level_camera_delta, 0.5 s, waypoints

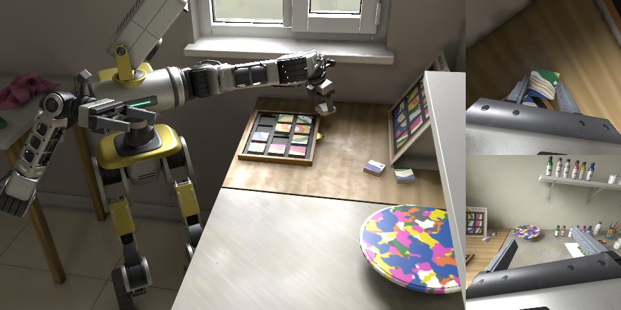R -245 545 962, 94 7 -34, -31 -31 -90, 110. L 292 876 1598, 30 94 16, 48 0 -88, 53. Base. Camera 946, -3 56 83, 100 6 0

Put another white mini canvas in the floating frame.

R500500500 L373500401499432500497 B500500500
